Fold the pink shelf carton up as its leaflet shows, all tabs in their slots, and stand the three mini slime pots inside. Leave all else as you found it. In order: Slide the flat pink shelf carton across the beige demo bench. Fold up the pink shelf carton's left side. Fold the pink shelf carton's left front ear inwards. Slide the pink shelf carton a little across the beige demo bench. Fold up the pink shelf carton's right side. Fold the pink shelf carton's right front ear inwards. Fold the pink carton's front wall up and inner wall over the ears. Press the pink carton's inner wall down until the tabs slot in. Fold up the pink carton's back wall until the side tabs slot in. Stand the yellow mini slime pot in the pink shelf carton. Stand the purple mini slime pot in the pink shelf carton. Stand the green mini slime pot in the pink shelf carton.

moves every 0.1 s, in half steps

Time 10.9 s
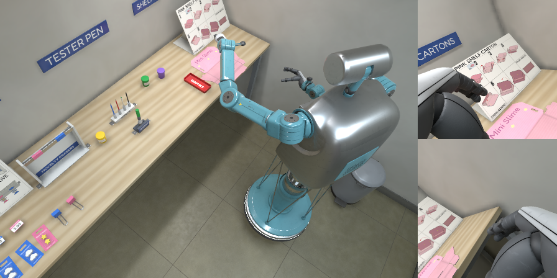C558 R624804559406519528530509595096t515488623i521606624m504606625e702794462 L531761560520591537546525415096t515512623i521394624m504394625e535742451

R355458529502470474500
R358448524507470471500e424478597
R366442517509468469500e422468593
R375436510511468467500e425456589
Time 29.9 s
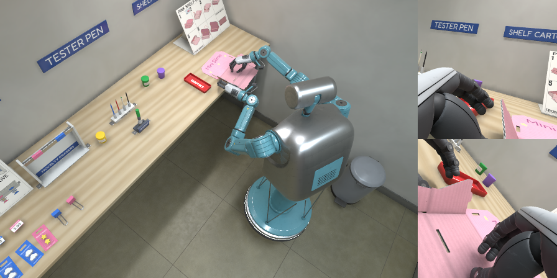C558 R557824582472596502404472506020t514530624i521565626m504565626e647802539 L539820553468540586590542514049t512485624i521422625m504421625e551846455

L505484529476502498500t507495500
L509488532478502498500t508497500
Rt502484502 L511492532478502500500
Rt502483502 L513498531478502500500t507501500
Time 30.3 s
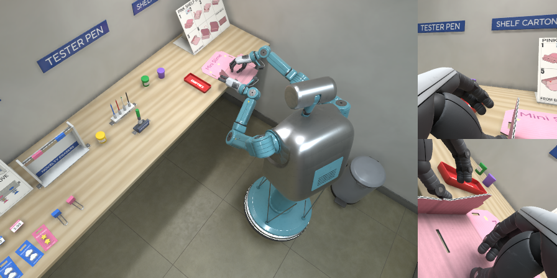C558 R557824582472596502404472506021t514529624i521565626m504565626e647802539 L540818558469554578589544506043t516480624i521422625m504421625e553841463

L514504529478502500500t505503500
Rt503483502 L514510527480504499500t504504501
L510514524486504500500t503505501
L507514517490502498500t501506501
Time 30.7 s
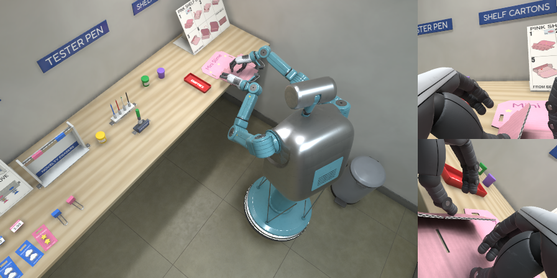C558 R557824582472596502404472506021t515529624i521565626m504565626e647802539 L543819562470563572590545498044t519480624i521422625m504421625e555837468

Rt503482502 L504512511t500506501
L503512509t500508501
Lt499509501
Lt499511501
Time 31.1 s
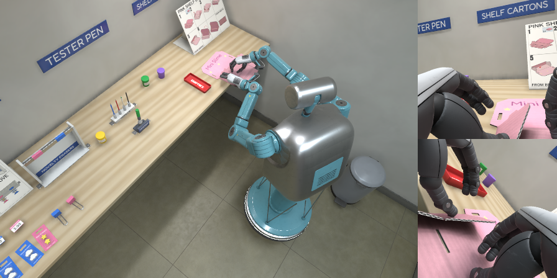C558 R557824582472596502404472506021t514529624i521565626m504565626e647802539 L543819563471564571590544497043t518479624i521422625m504421625e556837469

Lt499512501
Lt498513500
Rt504481502 Lt498513500
Lt497514500
Lt497515501
Lt497516501
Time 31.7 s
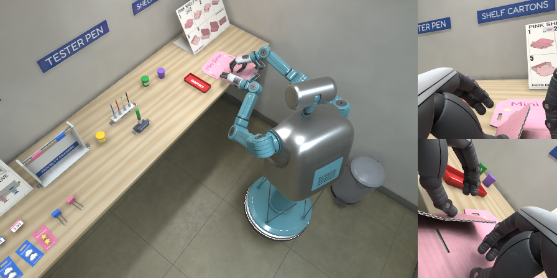C558 R557824582472596502404472506021t515529624i521565626m504565626e647802539 L543819563471564571590544498044t517481624i521422625m504421625e556837469

hold
Rt505481501 Lt496516500
Lt496517500
hold
